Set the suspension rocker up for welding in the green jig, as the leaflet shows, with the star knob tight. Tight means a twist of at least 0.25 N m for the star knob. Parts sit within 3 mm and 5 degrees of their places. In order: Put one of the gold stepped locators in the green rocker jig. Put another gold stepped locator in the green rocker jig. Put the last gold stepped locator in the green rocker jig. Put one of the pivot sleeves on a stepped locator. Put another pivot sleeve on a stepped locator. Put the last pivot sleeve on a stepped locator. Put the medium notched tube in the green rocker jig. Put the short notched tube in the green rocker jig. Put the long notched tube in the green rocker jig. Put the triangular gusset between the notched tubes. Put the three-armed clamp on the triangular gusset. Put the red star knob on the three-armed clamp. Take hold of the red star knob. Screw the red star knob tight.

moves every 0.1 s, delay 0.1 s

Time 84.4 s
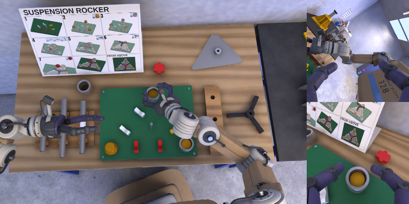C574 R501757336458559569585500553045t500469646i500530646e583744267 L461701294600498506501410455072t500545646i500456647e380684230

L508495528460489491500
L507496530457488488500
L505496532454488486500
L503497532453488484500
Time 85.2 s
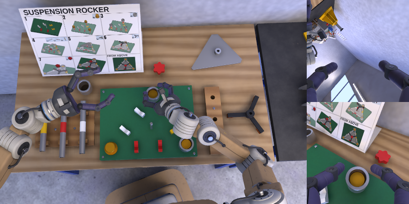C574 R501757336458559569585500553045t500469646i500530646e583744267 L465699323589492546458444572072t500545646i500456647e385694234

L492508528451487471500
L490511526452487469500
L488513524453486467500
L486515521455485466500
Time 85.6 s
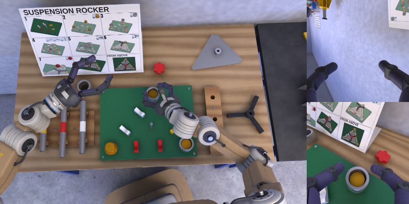C574 R501757336458559569585500553045t500469646i500530646e583744267 L460705338573498568437537568072t500545646i500456647e389702235

L484518518456484464500
L484520515457483462500e508512502
L483521512460483463500
L482522509463482463500
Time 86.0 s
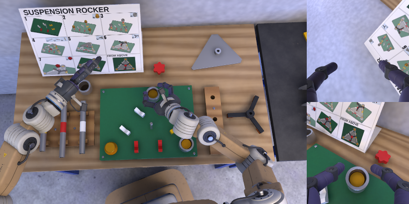C574 R501757336458559569585500553045t500469646i500530646e583744267 L452714346557511581466593511072t500545646i500456647e392708235

L482524506465481463500
L482525503468481465500
L483526501469480465500
L484526498471479466500e508509500
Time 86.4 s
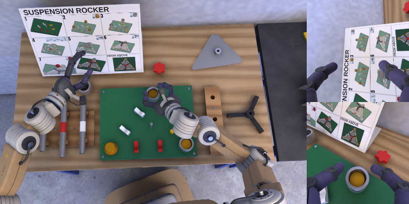C574 R501757336458559569585500553045t500469646i500530646e583744267 L444726348543527586522590461072t500545646i500456647e396714235

L484525496474480469500e506507500
L485523494477480472500e506508500
L487523493479480473500e507509499
L488520492481481476500
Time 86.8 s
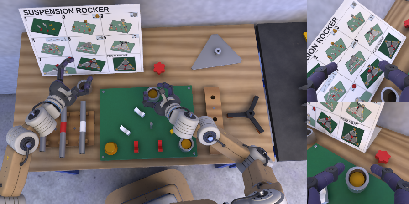C574 R501757336458559569585500553045t500469646i500530646e583744267 L437738346532541585569552449072t500545646i500456647e398718233

L489519492483483479500
L490517492486484481500
L491514492488486484500
L493513492490488487500e502502500
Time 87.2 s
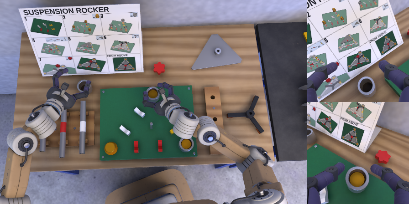C574 R501757336458559569585500553045t500469646i500530646e583744267 L432746343526552582590518460072t500545646i500456647e400722232

L495511493491489489500
L496507494493492492500
L497505495495494494500
L498502496498497497500
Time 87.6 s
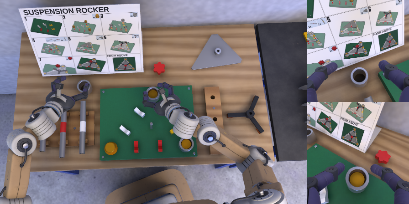C574 R501757336458559569585500553045t500469646i500530646e583744267 L430751341523557579596501471072t500545646i500456647e401723232

L499500498499499499500
L500498499
hold
hold
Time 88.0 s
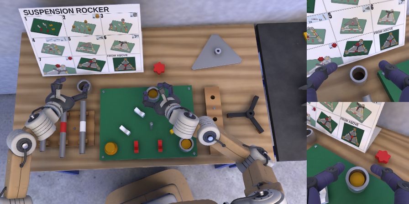C574 R501757336458559569585500553045t500469646i500530646e583744267 L430751341523558578596500472072t500545646i500456647e401723232

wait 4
L500507499
L501518499
L501529499
L500535498501499500500
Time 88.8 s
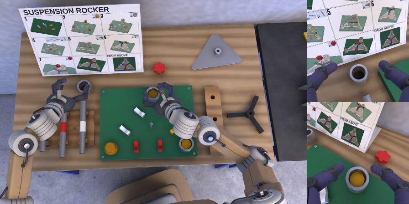C574 R501757336458559569585500553045t500469646i500530646e583744267 L430757341523558578596500472072t500545646i500456647e403725231

L500528498
L501519498
L501508499
hold
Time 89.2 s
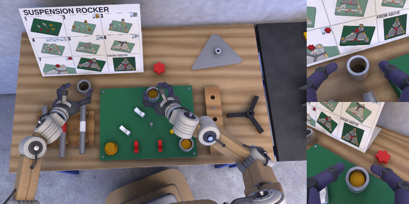C574 R501757336458559569585500553045t500469646i500530646e583744267 L430768341522557579596500473072t500545646i500456647e405729230

hold
hold
L500501500t500495500i500505500
L501505502
L502510505
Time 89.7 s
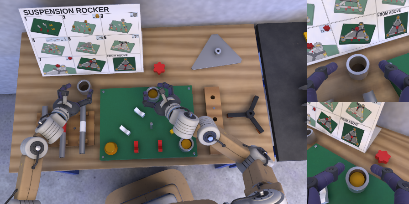C574 R501757336458559569585500553045t500469646i500530646e583744267 L430769342522557579596500473068t500543646i500458647e406729230

L502515507t500495499i500507499
L503518508t500499500i500502500
L503517509500500500500i500499500
L502512506i500498500
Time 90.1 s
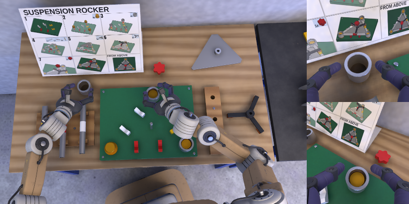C574 R501757336458559569585500553045t500469646i500530646e583744267 L431776345523557579596500473058t500538646i500463646e410728233

L501507502
hold
hold
hold
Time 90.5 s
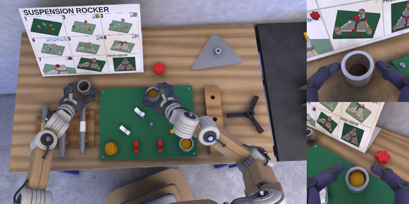C574 R501757336458559569585500553045t500469646i500530646e583744267 L431780347523557579596500472061t500539646i500461646e413726237

Lt500495500i500505500
hold
Lt500495500i500505500
Lt500495500i500505500
Lt500495500i500505500
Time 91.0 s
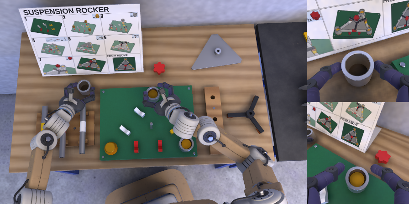C574 R501757336458559569585500553045t500469646i500530646e583744267 L431780347523557579596500473050t500533647i500466647e413726237

Lt500497499
Lt500490498i500515497
Lt500483495i500526493
Lt500480494i500528491
Lt500479494i500529491
L500498498
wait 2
L500491498
L500482498
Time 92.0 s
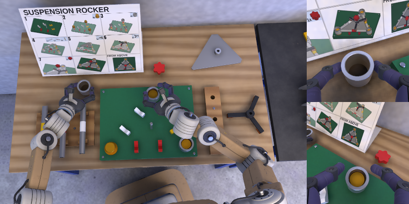C574 R501757336458559569585500553045t500469646i500530646e583744267 L431780347522557579596500473047t500532646i500468646e414726237

L502466495500501500500e485496496
L505455488500502500500e479496492
L509456478501504500500
L514464469501506499500
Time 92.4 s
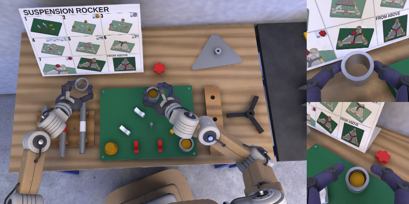C574 R501757336458559569585500553045t500469646i500530646e583744267 L433764342524557578595500470047t500532646i500468646e405726232

L518477460500508499500
L521488454500510500500
L523496451500510500500e486511474
L523498451500510499500
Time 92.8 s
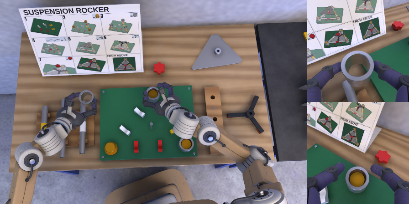C574 R501757336458559569585500553045t500469646i500530646e583744267 L442758323534557575591501459047t500532646i500468646e398732220

L523499451500511499500
L524499450500511500500
L523501451499510500500
L523503453499510499500
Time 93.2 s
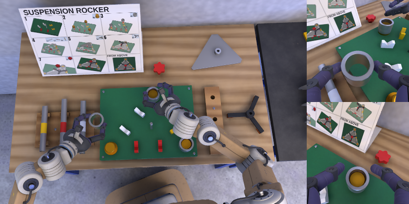C574 R501757336458559569585500553045t500469646i500530646e583744267 L451758305543557570585501447047t500532646i500468646e395735211

L521505458500509499500
L518507463500508500500
L512506473500506500500
L508502484
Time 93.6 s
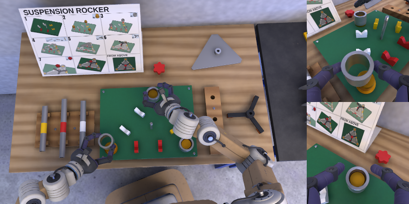C574 R501757336458559569585500553045t500469646i500530646e583744267 L459761286551557564578500437047t500532646i500468646e393738199

L504499493500502499500
L502499497
hold
hold
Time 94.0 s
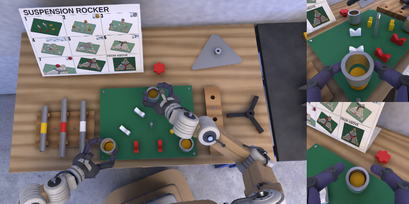C574 R501757336458559569585500553045t500469646i500530646e583744268 L460762285553557563577500436047t500532646i500468646e393739198

L500500499
L500502499500500501500
L501504499e499499502
L501505499499500501500e500499501
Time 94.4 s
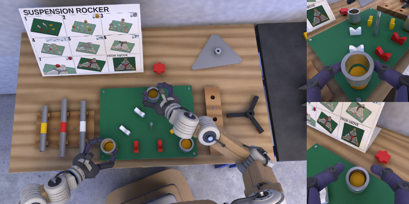C574 R501757336458559569585500553045t500469646i500530646e583744267 L460764285553558563577500436047t500532646i500468646e393739197

Re499499500 L500508499e502502498
L500510499e504504495
L500512499e504505494
L500512499e504504494
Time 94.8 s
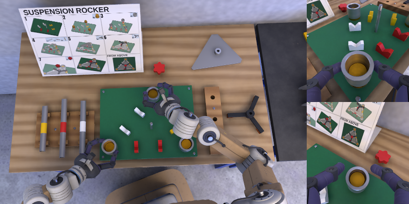C574 R501757336458559569585500553045t500469646i500530646e583744267 L460768285552558562577500436047t500532646i500468646e395740196

L500509499e503503496
L500505499e502502498
Le500501499
L501499499
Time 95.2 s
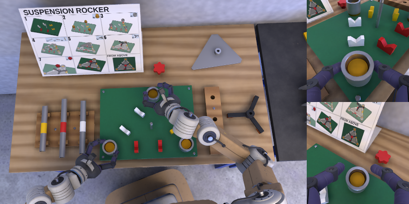C574 R501757336458559569585500553045t500469646i500530646e583744267 L460772285552558562576500436047t500532646i500468646e396741194

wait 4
L500499499
hold
hold
L501500500t500490498i500515497
Lt500499500i500501500
Lt500502500i500498500
Lt500504500i500496500
Lt500505500i500495500
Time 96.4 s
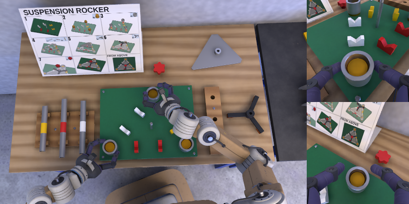C574 R501757336458559569585500553045t500469646i500530646e583744267 L460772285552558562577500436052t500534646i500466647e396741194

Lt500505500
L500498498t500502500i500498500
hold
L500495499t500502500i500498500
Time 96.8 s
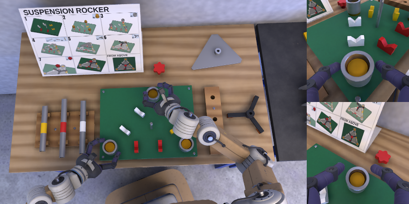C574 R501757336458559569585500553045t500469646i500530646e583744267 L460772285552558562577500436060t500539646i500462647e396741194

L501490499
L500479499
L500467499
L496463499500499500500t500489500i500511500
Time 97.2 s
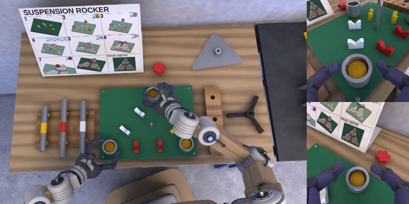C574 R501757336458559569585500553045t500469646i500530646e583744267 L460768285552558562577500436063t500540646i500461647e395740196

L489469498500496500500t500495500i500507500
L478478496501493500500i500504500
L466488493501490499500t500498500i500502500
L458496492501487499500t500491499i500512498
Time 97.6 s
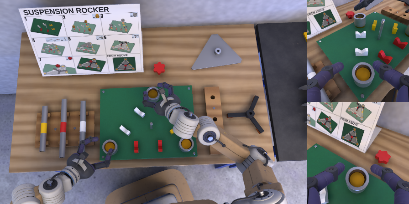C574 R501757336458559569585500553045t500469646i500530646e583744267 L453754284547558567582501442051t500535646i500467647e387733196

L453498492501486500500t500496500i500504500
L453499492501485500500t500496499i500506499
L453499493501485500500t500500501i500498501
L453499493502485500500
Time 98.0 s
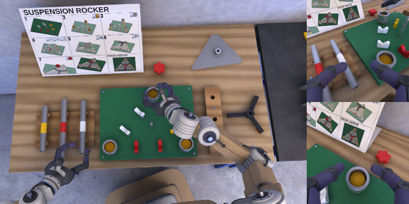C574 R501757336458559569585500553045t500469646i500530646e583744267 L432754281532557576592500461038t500529645i500474646e380728181

L452499492502485500500
L455499492501485500500
L458499493501486500500i500499500
R501499500 L465498495501488500500
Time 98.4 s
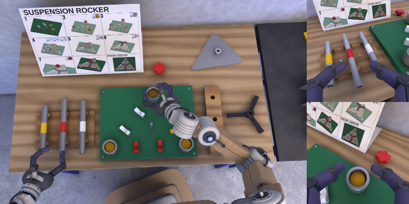C574 R501757336458559569585500553045t500469646i500530646e583744267 L411754279515555582598500482040t500529646i500472647e378722169

L476498496501492500500
L488499498501495500500
L496499499
hold
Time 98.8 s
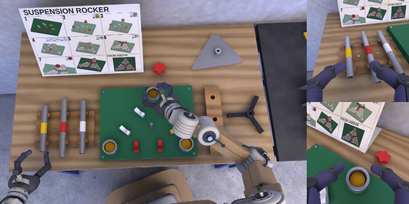C574 R501757336458559569585500553045t500469646i500530646e583744267 L401754278507554584600500492041t500529646i500472647e377720165

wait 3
L502498499
hold
L502498499
hold
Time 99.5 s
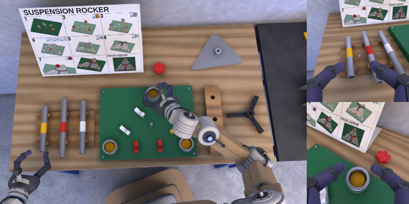C574 R501757336458559569585500553045t500469646i500530646e583744267 L401754277506554584600500492041t500529646i500472647e377720165

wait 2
B498498497
B491492490
B481484480
B472477469
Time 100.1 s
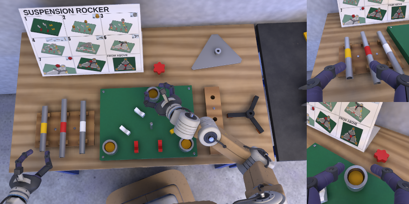C574 R503757336459559569586499552045t500469646i500530646e586744265 L403754278508554584600500491041t500529646i500471647e379720166

B465472461
B458466455
B455464452
B454464450
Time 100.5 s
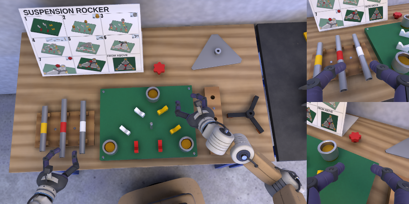C574 R541757322468559574592500540045t500469646i500530646e616744239 L434754278518554582598500478041t500529646i500471647e396720171

B455465451
B461469458
B467473464
B477480474
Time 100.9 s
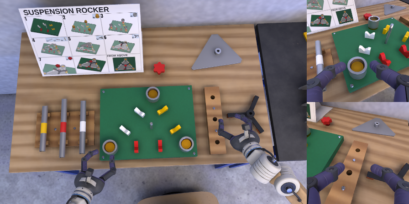C574 R576757304478559578596500527045t500469646i500530646e637744213 L464754274529554579594500465041t500529646i500471647e411720174

B485487484
hold
hold
hold
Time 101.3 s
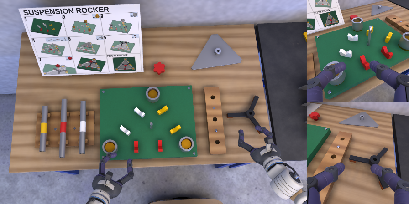C574 R586757297481559579597500523045t500469646i500530646e642744207 L473754273532554578592500462041t500529646i500471647e415721174

hold
hold
hold
hold
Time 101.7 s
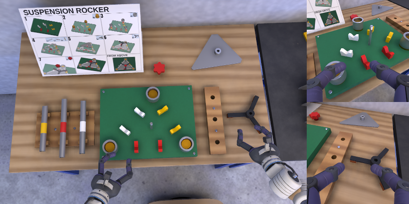C574 R586757298482559579597500523045t500469646i500530646e642744206 L473754273533554578592500461041t500529646i500471647e415720174

hold
L495499503500498501500
L489500508499496503500
L479501516499493505500
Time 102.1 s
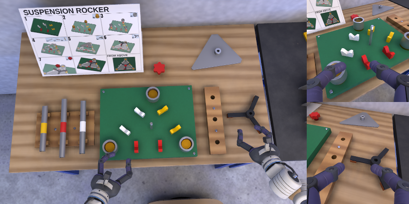C574 R585757298481559579597499523045t500469646i500530646e642744207 L471754274530555578593501463041t500529646i500471647e415720175

L469502524498489507500
L464503528498487508500
L462504529498487508500
L462506529498487509500
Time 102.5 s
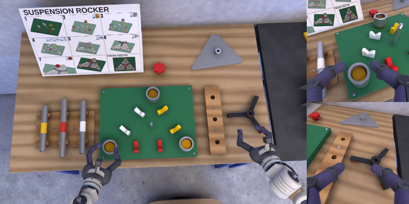C574 R585757298481559579597499523045t500469646i500530646e642744207 L457756286512559580597510478041t500529646i500471647e417722184

L463509529498486509500
L464513528498487508500
L467516525498488508500
L475514519498491506500
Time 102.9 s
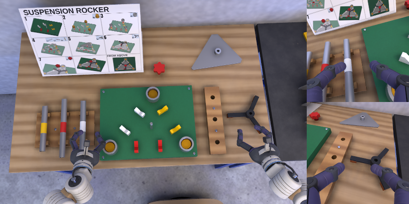C574 R585757298481559579597499523045t500469646i500530646e642744207 L439762299490562578598521496041t500529646i500471647e422726193

L486507510499494504500
L493502504
hold
hold
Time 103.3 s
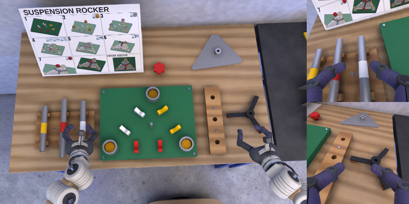C574 R585757298481559579597500523045t500469646i500530646e642744207 L433765303481563576597526503041t500529646i500471647e424727195

hold
L503500499t500495500i500505500
L506503500
L505510501501499500500t500498499i500502499e503502503
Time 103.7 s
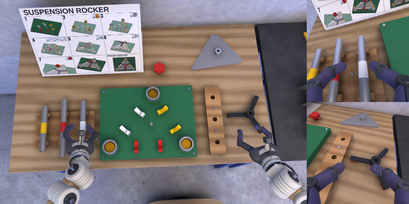C574 R585757298481559579597499523045t500469646i500530646e642744207 L434766304481562576597526503034t500525646i500475647e425728195

L503517502t500494498i500507498
L498521503t500499500i500502500
L495523503
L496518502
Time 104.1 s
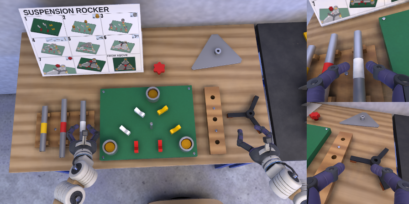C574 R585757298481559579597500523045t500469646i500530646e642744207 L434776305480562576597526504028t500523646i500478646e427730196

L498510500
hold
L500500499
hold
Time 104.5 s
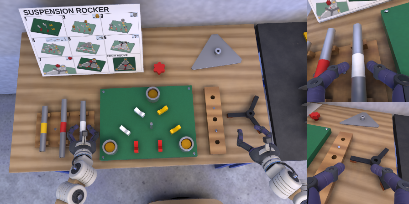C574 R585757298481559579597500523045t500469646i500530646e642744207 L433779306480562576597526504029t500523646i500477646e428730196

L501498499t500495500i500505500
hold
Lt500494500i500505500
L501498499t500494500i500505500
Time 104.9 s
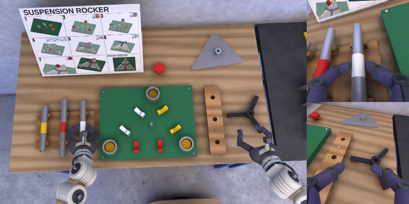C574 R585757298481559579597500523045t500469646i500530646e642744207 L433779306480562576597526504021t500519646i500482647e428730196

Lt500499500i500505500
Lt500498499i500501500
Lt500493497i500508497
Lt500488495i500515493
Lt500485494i500519491
Li500518492
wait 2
L501491499
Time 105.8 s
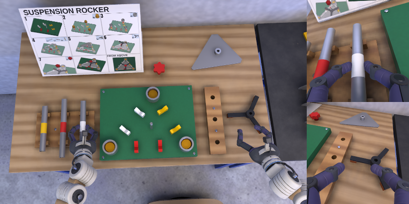C574 R585757298481559579597500523045t500469646i500530646e642744207 L433779306480562576597526504016t500517646i500484646e428731196

L501483499
L501471499
L503462499500501500500e492489505
L509466500500504500500
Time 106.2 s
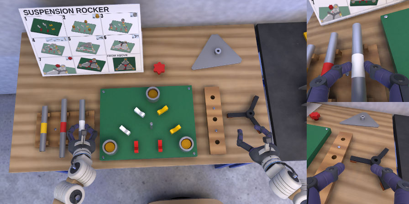C574 R585757298481559579597500523045t500469646i500530646e642744207 L433773306480562576597526504016t500517646i500484646e426729196

L516474501500507500500
L526484502500511500500
L534493503500514500500
L538497503500517500500
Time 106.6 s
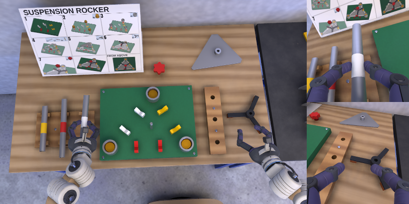C574 R585757298481559579597499523045t500469646i500530646e642744207 L442762307490562578596526491016t500516646i500484646e425727199

L539497503500517500500
L540498503500517500500
L540498504500518500500e507498514
L540498503500518500500e507497516
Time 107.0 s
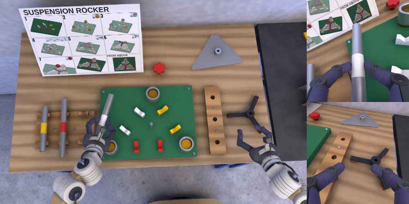C574 R585757298481559579597500523045t500469646i500530646e642744207 L459762308510562578591526467016t500516646i500484646e428727203

L539497503500517500500e509498516
L534497503500515500500
L529498502500513500500
L520498501500509500500
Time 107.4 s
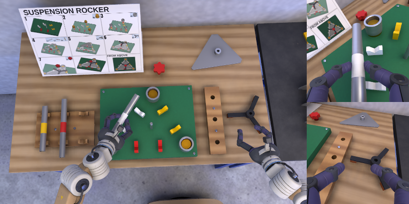C574 R585757298481559579597500523045t500469646i500530646e642744207 L474762310527562574581526448016t500516646i500484646e431727208

L512497500500505500500
L506498499
L502498499500501499500
hold
